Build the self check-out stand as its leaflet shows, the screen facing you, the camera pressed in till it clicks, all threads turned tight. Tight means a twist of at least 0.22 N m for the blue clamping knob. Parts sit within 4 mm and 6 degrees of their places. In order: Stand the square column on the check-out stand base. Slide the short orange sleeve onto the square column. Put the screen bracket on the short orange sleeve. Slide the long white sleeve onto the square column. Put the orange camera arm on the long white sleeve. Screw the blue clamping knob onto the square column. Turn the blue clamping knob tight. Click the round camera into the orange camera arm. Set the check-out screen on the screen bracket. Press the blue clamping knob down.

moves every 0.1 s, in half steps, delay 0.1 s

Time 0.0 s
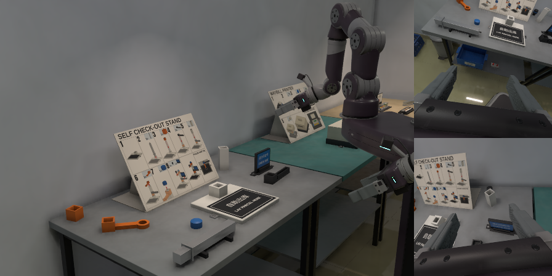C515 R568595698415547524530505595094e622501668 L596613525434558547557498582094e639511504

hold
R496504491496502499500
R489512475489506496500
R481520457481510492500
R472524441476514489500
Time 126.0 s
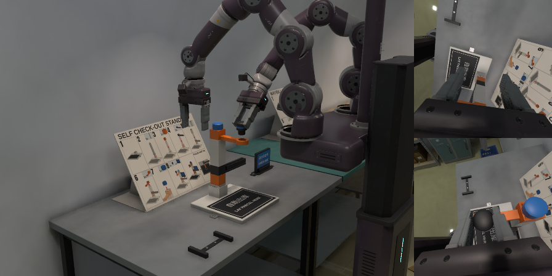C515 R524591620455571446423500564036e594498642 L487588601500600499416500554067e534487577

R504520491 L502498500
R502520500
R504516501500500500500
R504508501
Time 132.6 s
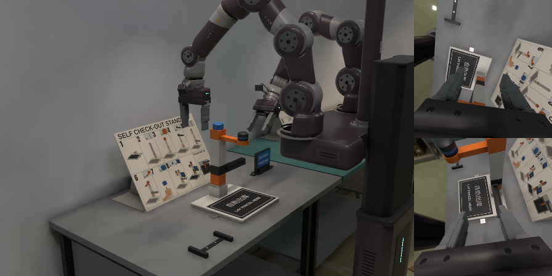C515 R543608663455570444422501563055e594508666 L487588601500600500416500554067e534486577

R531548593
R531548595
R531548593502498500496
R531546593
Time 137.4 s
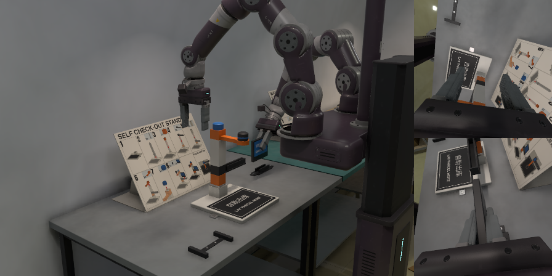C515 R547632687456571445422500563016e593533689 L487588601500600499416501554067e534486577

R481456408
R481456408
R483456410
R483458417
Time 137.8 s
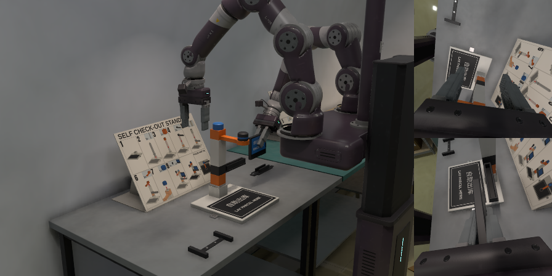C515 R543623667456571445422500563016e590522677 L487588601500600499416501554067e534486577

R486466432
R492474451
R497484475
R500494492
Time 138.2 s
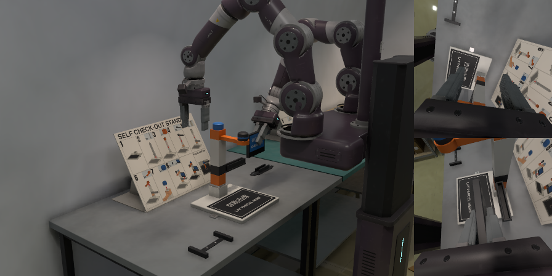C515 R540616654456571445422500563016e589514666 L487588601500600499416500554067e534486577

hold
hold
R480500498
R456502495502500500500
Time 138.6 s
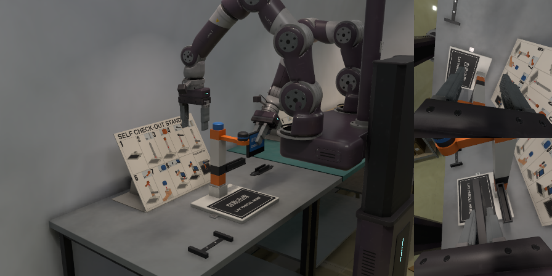C515 R539616654456570445422501563016e589514666 L487588601500600499416500554067e534486577

R436506492
R426508492502502502500
R434508494501504504500
R450510495
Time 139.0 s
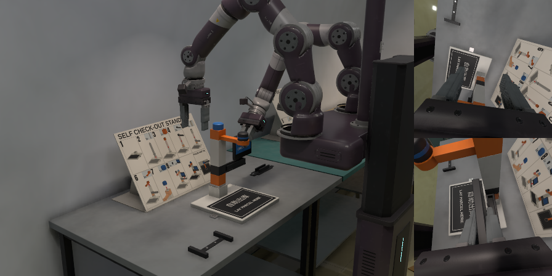C515 R525618652456571445422500563016e582518664 L486588601500600499416500554067e534486577

R474514496
R494520499
R502520500
R502516500
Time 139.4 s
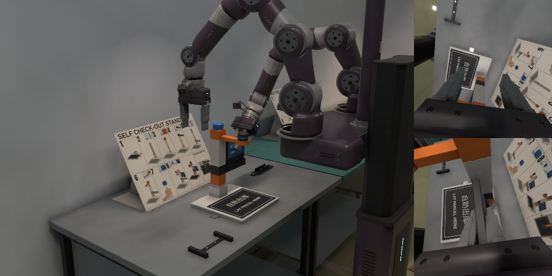C515 R520622652454570446423499564016e577522664 L487588601500600499416500554067e534486577

R502508500
hold
hold
hold
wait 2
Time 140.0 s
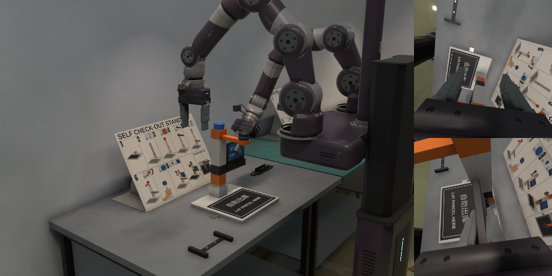C515 R520624652454570446423499564016e577524665 L487588601500600499416500554067e534486577

R504498501
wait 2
R504504499
R504512499
R504516499
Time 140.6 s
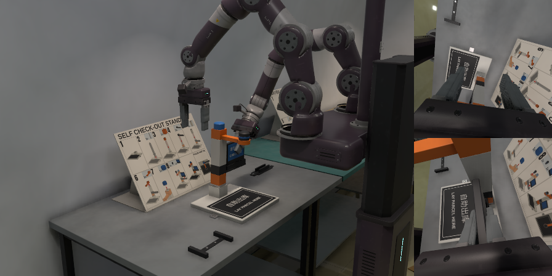C515 R520625652454570446423499564016e576525665 L487588601500600499416500554067e534486577

R504514501
R504508501
hold
hold
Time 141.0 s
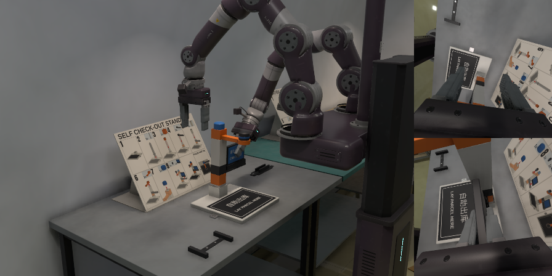C515 R520627652454569445423499563016e576527666 L487588601500600499416500554067e534486577

hold
R504502499503500497530
R504500499
hold
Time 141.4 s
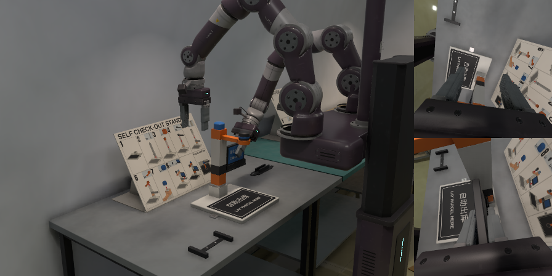C515 R520628652454570445423499563036e576527666 L487588601500600499416500554067e534486577

hold
hold
R512480513
R523462525
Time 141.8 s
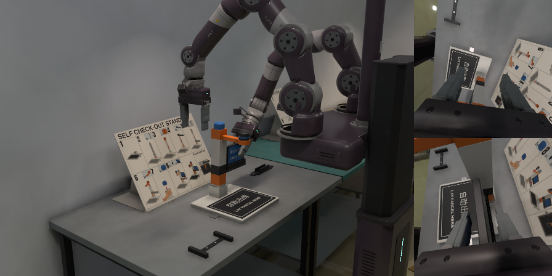C515 R521627652455571446423499564046e576527665 L487588601500600499416500554067e534486577

R530450533500504500500
R530444533500508500500
R515446516500518498500
R497454493499528496500
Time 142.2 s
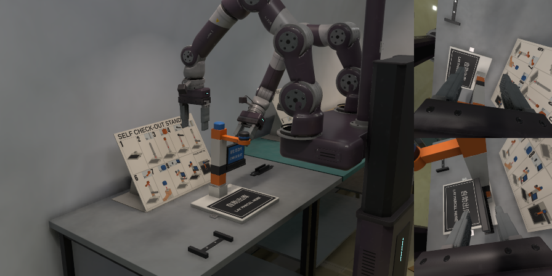C515 R526616659452571449426499568046e582518667 L487588601500600499416500554067e534486577

R488458481499536496500
R486460479501536496500
R486462479501536496500
R488462481499536496500
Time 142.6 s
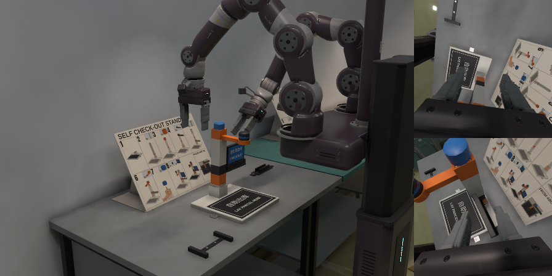C515 R523607655442572463446501584046e588509658 L487588601500600499416501554067e534486577

R488462481499536496500
R486462481499536496500
R486462481499538496500
R488462481501538496500
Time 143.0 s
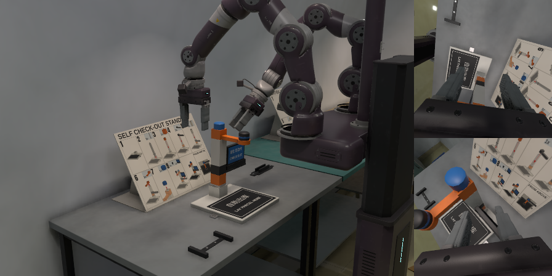C515 R519600651436574479472503596046e594502648 L487588601500600499416501554067e534486577

R490462479501536496500
R490462481501536496503
R490466481501536496500
R488470481501536496504
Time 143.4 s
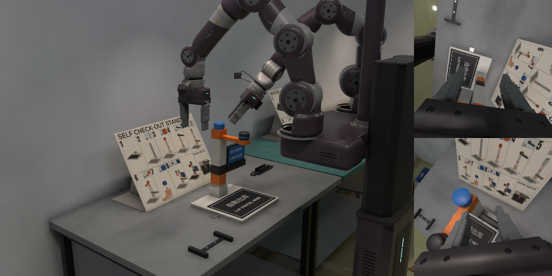C515 R516591647435576498500503600049e600497640 L487588601500600499416500554067e534486577

R490476479499536494500
R490480479499536494506
R488486481501536496500
R488490481500536498507
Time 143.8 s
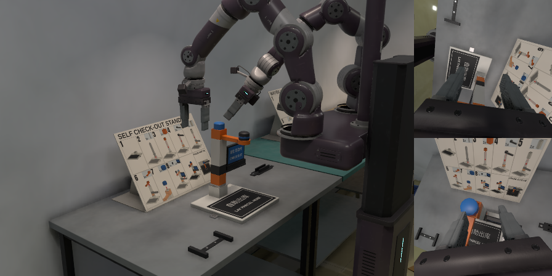C515 R514587643440579515528503596057e602497635 L487588601500600499416500554067e534486577

R490494481501538496500
R490496481501538496507
R488498481501536496500
R490498479501536496507
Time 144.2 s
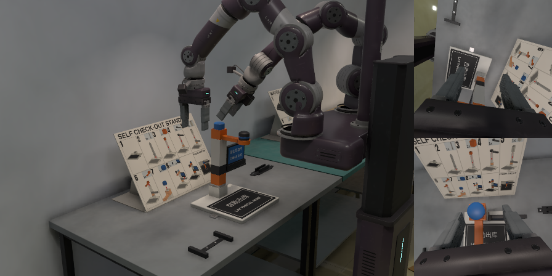C515 R511586639449580531554502584071e598500630 L487588601500600499416500554067e534486577

R490498479501536496500
R492498482500534498504
R493498484500526498500
R496498489500518498500
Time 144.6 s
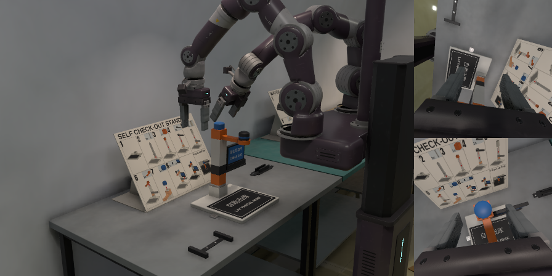C515 R508586634461582543574500567082e589504625 L486588601500600499416500554067e534486577

R501500494500510500500
hold
R504498501500500500500
hold
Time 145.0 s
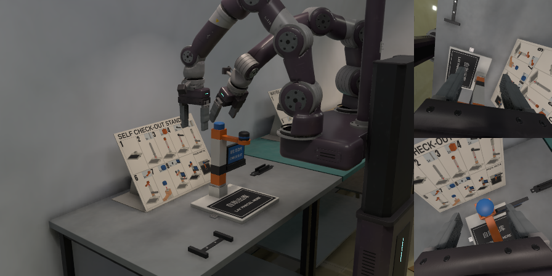C515 R508586633465582545579500562082e586505623 L486588601500600499416500554067e534486577

hold
R492516510
R480534518
R475540513
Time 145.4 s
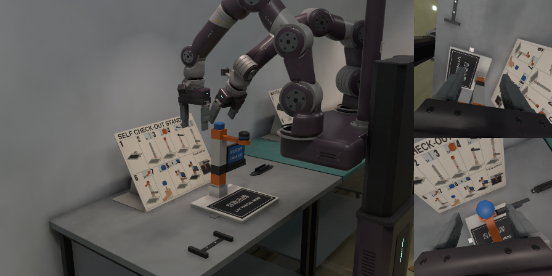C515 R506589635465582545579499562082e585506623 L487588601500600500416500554067e534486577

R476532505
R480518496
R484504488
R487498485
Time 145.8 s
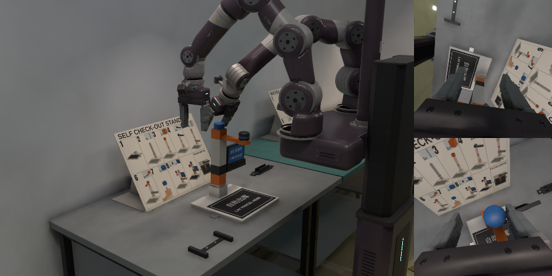C515 R501595635465582545579499562082e579511623 L486588601500600499416500554067e534486577

R488498487
R493498492
hold
hold
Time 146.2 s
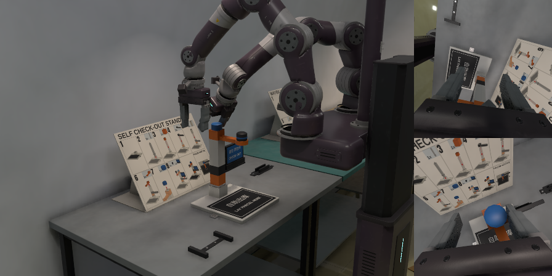C515 R498594633465582546579499562083e576513621 L487588601500600499416500554067e534486577

hold
R502498500
R503498503
R505498503
R507498506
R507498506
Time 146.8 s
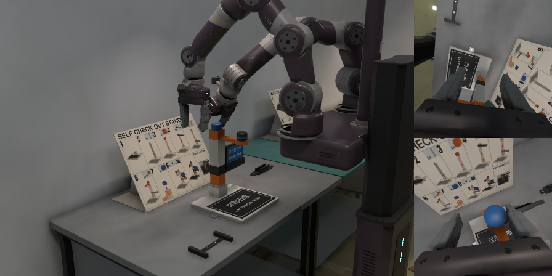C515 R499594633465582545579499562082e577512621 L486588601500600499416500554067e534486577

R507498506
hold
R505498503
R507498504
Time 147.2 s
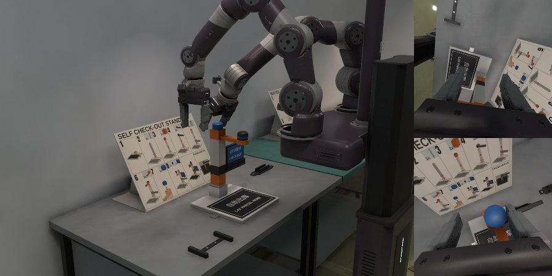C515 R499594634465582545579500562082e577512622 L486588601500600499416500554067e534486577

R507498506
R509496506
R518486504
R529470498
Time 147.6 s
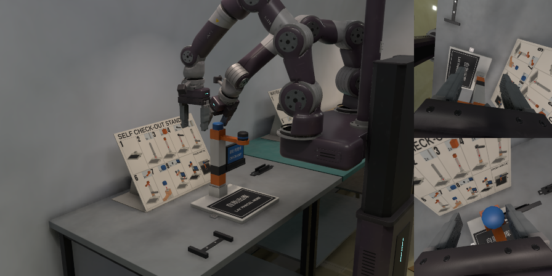C515 R501594636465582545579499562082e578511623 L486588601500600499416500554067e534486577

R537444481
R543424464
R544414456
R540416457
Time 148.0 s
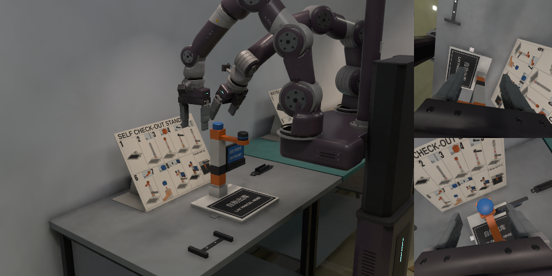C515 R508581630464582545578500562082e586504622 L487588601500600499416501554067e534486577

R532430464
R522450474
R513474486
hold
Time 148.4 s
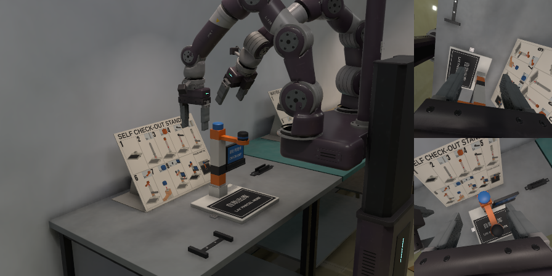C515 R514568623464582545578500562082e592493621 L487588601500600499416500554067e534486577

hold
hold
hold
hold
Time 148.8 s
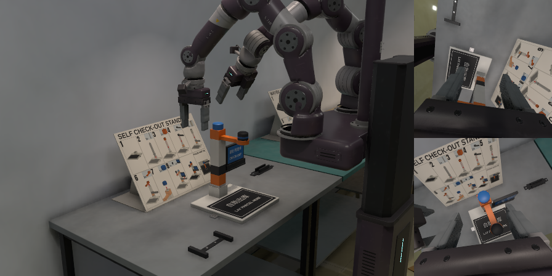C515 R514568623465582545579500562082e592491620 L487588601500600499416500554067e534486577

hold
hold
hold
hold
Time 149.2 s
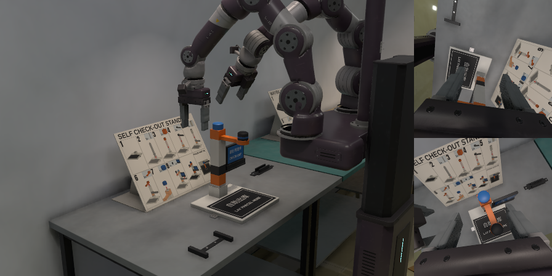C515 R514568623465582545579500562082e592491620 L486588601500600499416500554067e534486577

hold
hold
hold
hold
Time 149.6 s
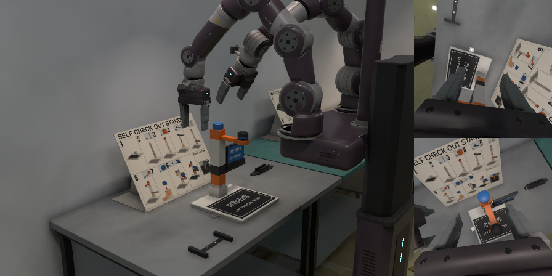C515 R514568623465582545579500562082e592491620 L486588601500600499416500554067e534486577

done
